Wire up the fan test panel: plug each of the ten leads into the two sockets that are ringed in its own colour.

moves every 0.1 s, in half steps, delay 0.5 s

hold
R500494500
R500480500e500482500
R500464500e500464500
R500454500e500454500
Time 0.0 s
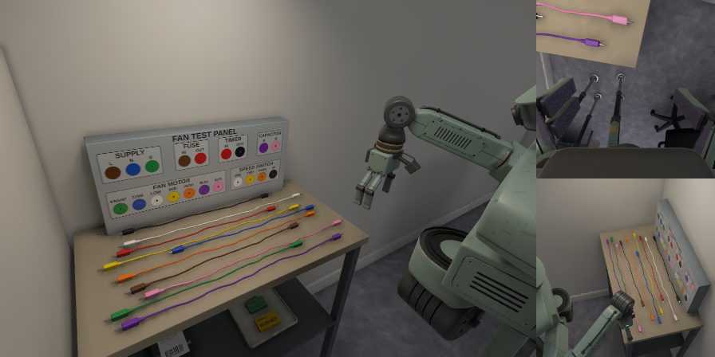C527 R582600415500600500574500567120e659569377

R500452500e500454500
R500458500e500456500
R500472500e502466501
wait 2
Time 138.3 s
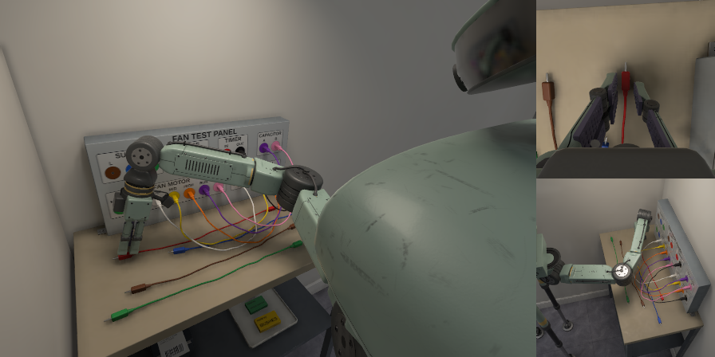C527 R420624383475596486451500587022e524584393

R500500500500500500478
hold
hold
hold
hold
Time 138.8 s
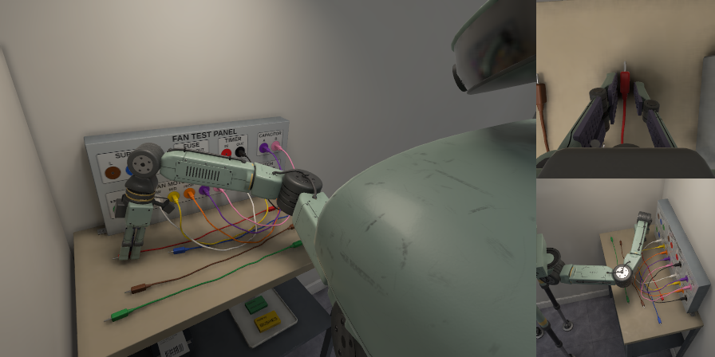C527 R420629384475596486452500588022e525586393

hold
hold
hold
R504474495e504480499
R507448486499500502500
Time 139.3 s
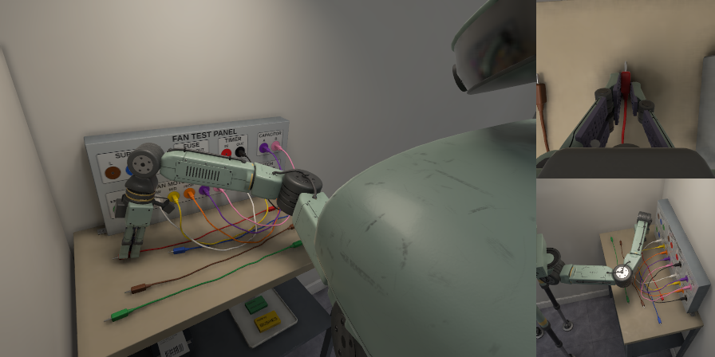C527 R420629384475596486452500588012e525586393

R521424459497500508500
R533414431494498511500
R543410415492498512500e541470504
R544408412492498512500e540464501
R545406408492498512500
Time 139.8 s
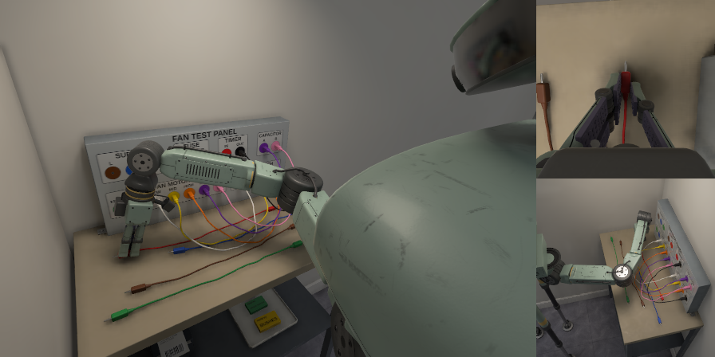C527 R421627383475596486452500588012e525585393

R546408406492498512500
R543408407490498511500e522474497
R543408407490496511500e519464494
R543408407492496512500
R546408406492498512500
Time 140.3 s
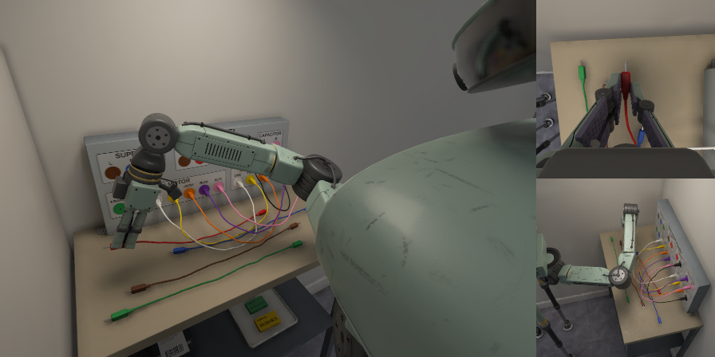C527 R430602364465592481451499587012e534577394

R545410410492498512500e506462489
R541414415492496512500e504462489
R539418418492498512500e502462488
R537424424490498509500e502464488
R535428430492498510500e499462485
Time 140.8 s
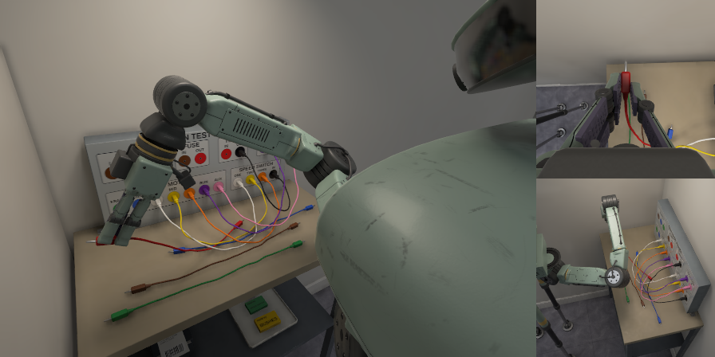C527 R441580342456586475450499586012e540568393

R534432440493498508500e499466485
R537436456495500507500e507470487
R541444480496504505500e519476490
R541462529497514501500e542492496
R539484577501526496500e563506501
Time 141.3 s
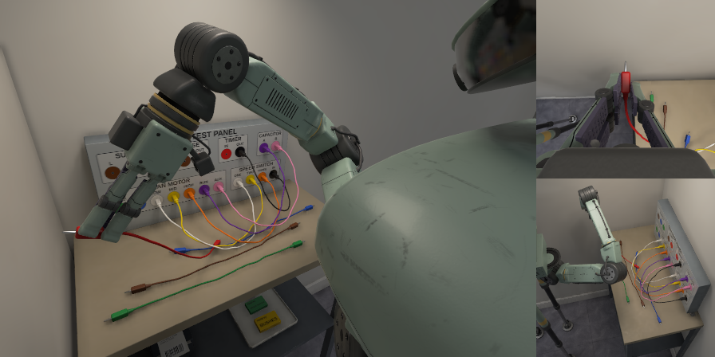C527 R453557318447579469449500586012e541558389

R534504614503534491500e573514503
R533514630504540489500e577516498
R531520636505544487500e576516495
R531520636505544487500e569510490
R530520638503544486500e564506487
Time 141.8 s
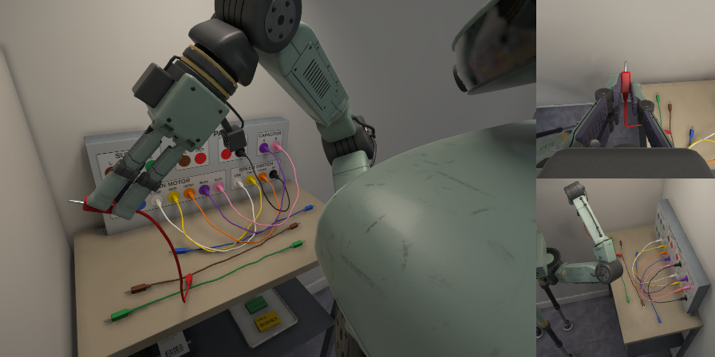C527 R462543313442575469453500588012e546551386

R531520634502544488500
R531520636500544487500
R531520636500544487500
R530522638500546487500e533492484
R530522638498546487500e525486483
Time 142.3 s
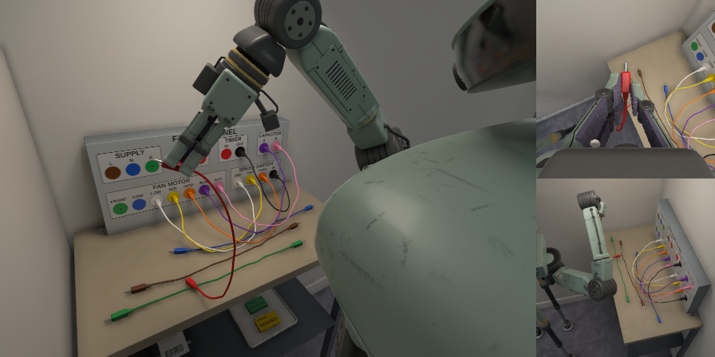C527 R472547349443582494490501599012e565555386

R532520638498544487500e513486488
R530524638498544489500e502490494
R521530633497544490500e492490499
R513540632495544490500e479492505
R498556626495544490500e464496513
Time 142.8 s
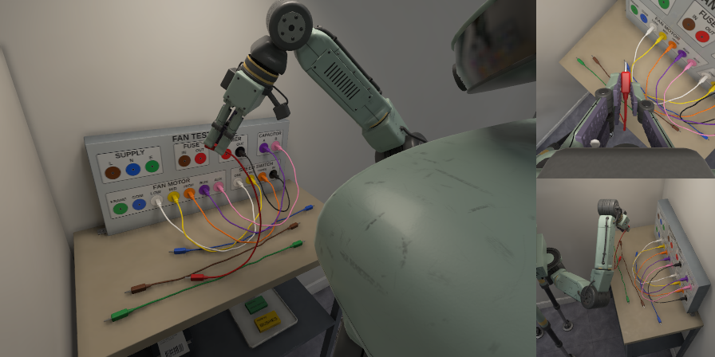C527 R480552384454588513529501596012e577556382

R483570615495544490500e451502519
R470582598494542492500e445512523
R466588579494538494500e447520524
R475578548498524495500e468524518
R487558519501510498500e494522511
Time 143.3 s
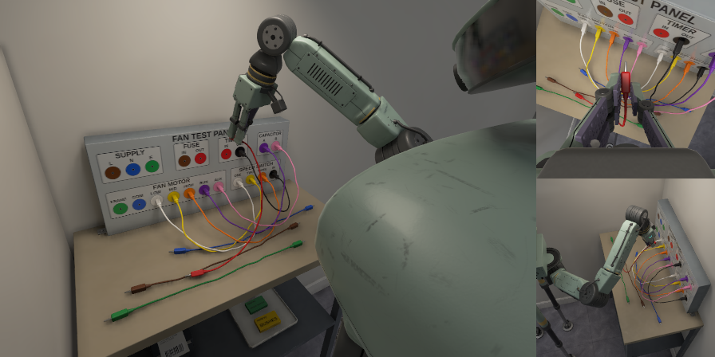C527 R486559416469592522561501580012e576554382

R494532504
R497512501
hold
hold
hold
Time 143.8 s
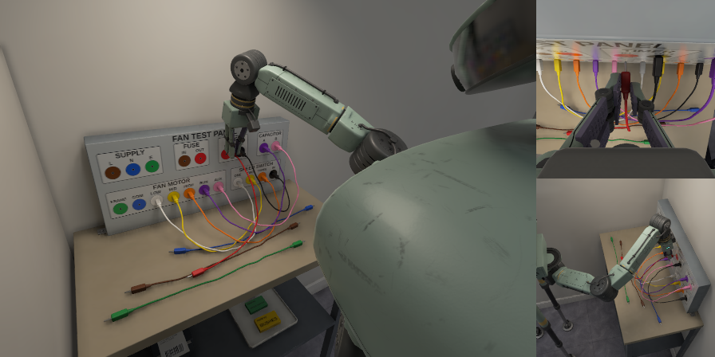C527 R480580439484595525584500555012e564557387

R497500503500502500500
R495500507
R495500509
R495500509
R495500509
R493500508
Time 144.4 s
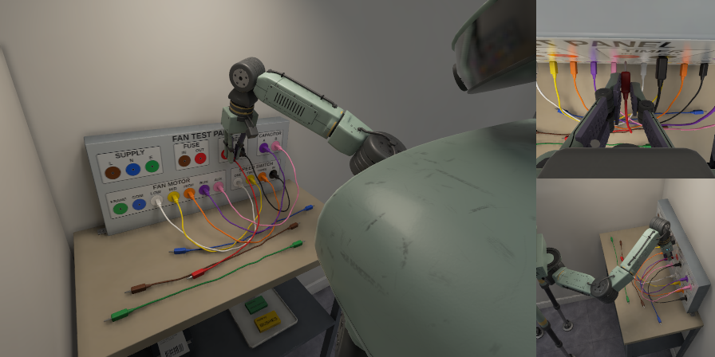C527 R480583439484595525584500554012e565559388

R492498510
R492500510
R492500512505500504500
R492500510507500505500
R491502514507500505500
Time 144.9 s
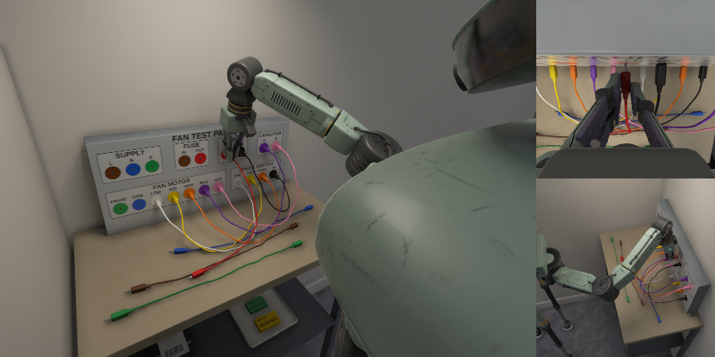C527 R478583441484596525585500553012e562559388

R488502515507500505500
R488502517508500507500
R488502515
R488502515507500505500
hold
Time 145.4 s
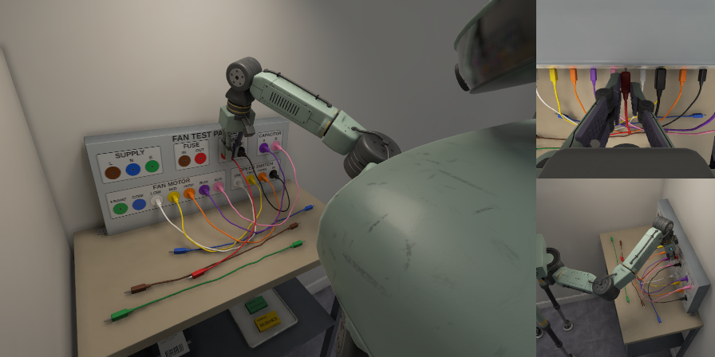C527 R478583442484595526585500553012e561560388

R492502510503500503500
R495500507499500502500
R497500501496500499500
R498498499496500499500
R499498497496500499500
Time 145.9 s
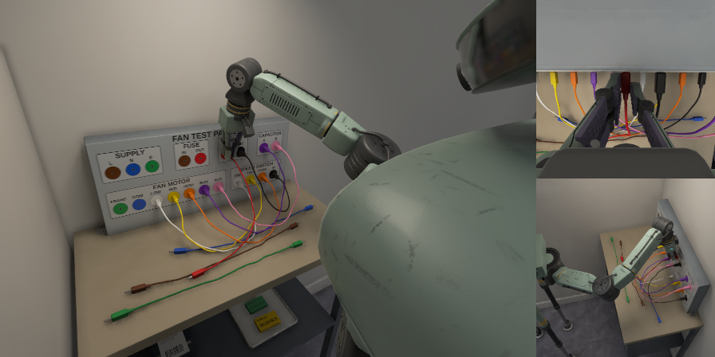C527 R477583443483595527585500553012e561560389

R498500499498500499500
hold
hold
R501500498500500500510
hold
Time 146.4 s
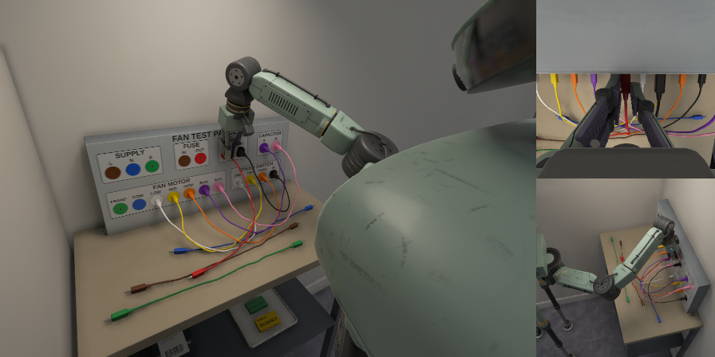C527 R477583444484595526585500553012e560560389

hold
hold
R500494500
R499476496500496500500e496484494
R497464480500488500500e499478491
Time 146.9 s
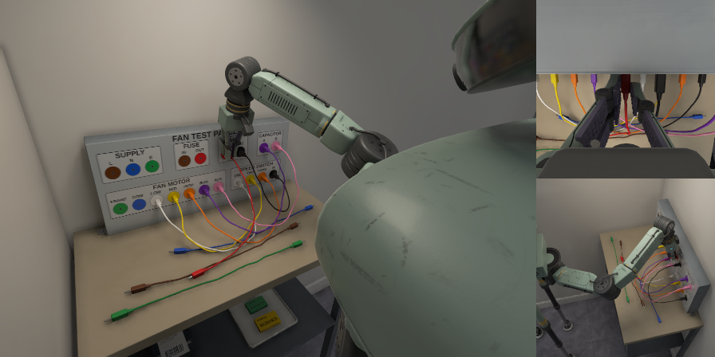C527 R477583443484595525585500553013e560560389

R495472449500472500500e513490494
R491492423500458500500e528510499
R490522407498446499500e540526501
R488544400498438499500
R488558400498436499500
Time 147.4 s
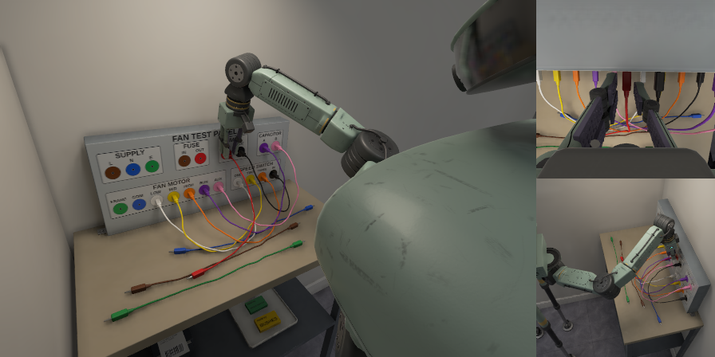C527 R477580443484595525584500555022e560558388

R488564402498438499500
R487568404498436499500e520560509
R490568407498436499500e516558508
R490568409498438499500e503558510
R490570409498438499500e497558509
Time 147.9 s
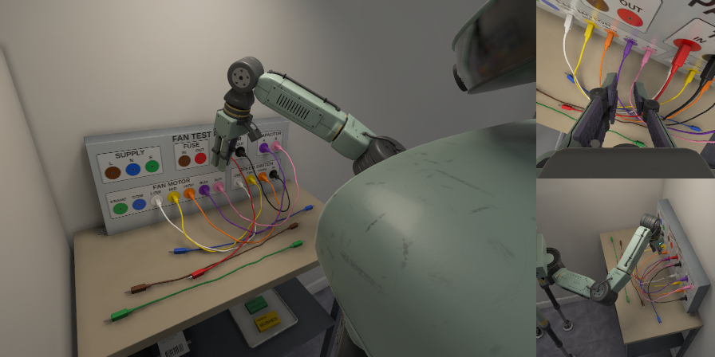C527 R474583421475595516552500585022e567562388

R490572407498436499500e495560509
R490570407498436499500e488558509
R491568412498438499500e482556509
R492564421498446499500e481548506
R495552447498462499500
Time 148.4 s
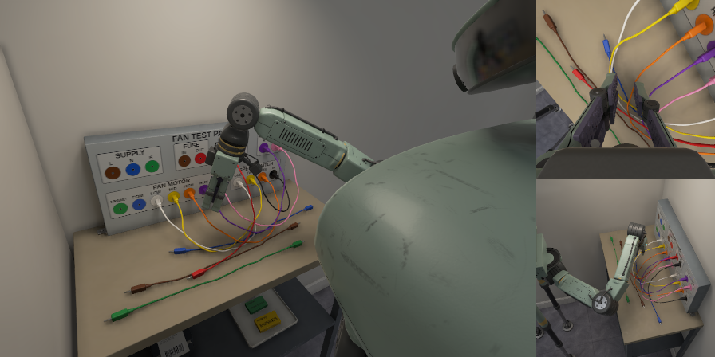C527 R472599399471596502504499600022e572577390

R496540469500478500500
R500520489500492500500
hold
R500500500
hold
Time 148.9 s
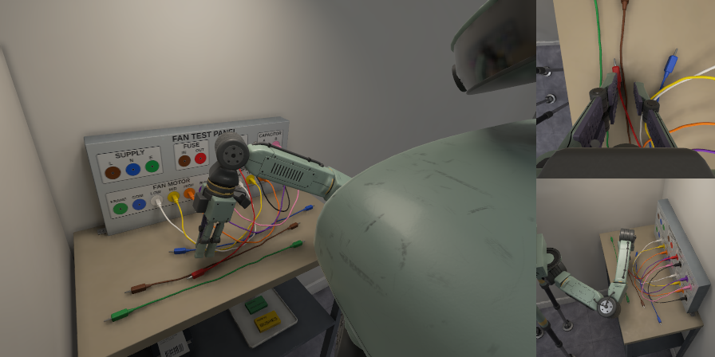C527 R469617376475596486451500587022e568591392

R499502502500498500500
R501508503500492500500
R501518503500488500500
R501528503
R500530500
R500522500
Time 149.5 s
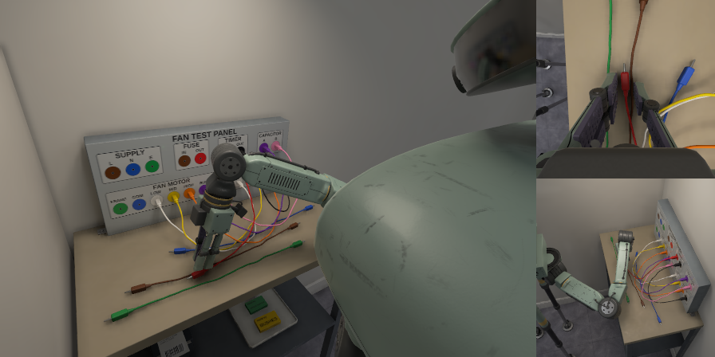C527 R469622372476596483442500582022e567595392

R500510500
hold
hold
R500500500500500500478
hold
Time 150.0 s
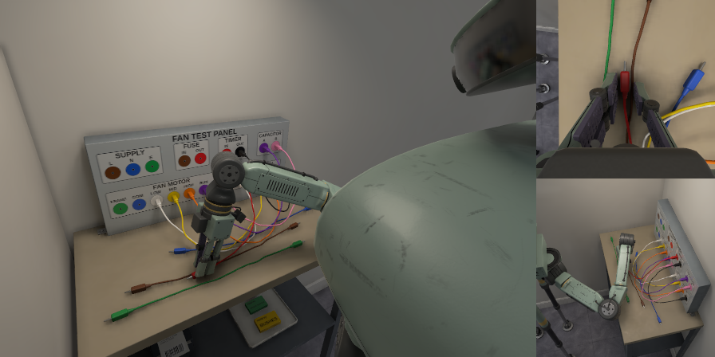C527 R469627372478596482437500578022e567599392

hold
hold
hold
hold
hold
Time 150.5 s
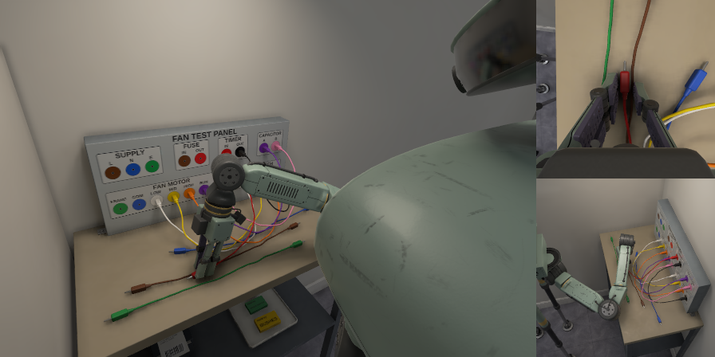C527 R469629372477596482438500578021e568600392

hold
R499478504500504500500
R499454510500510500500e497468503
R496440530500530500500e501456503
R494442553500550500500e506454500
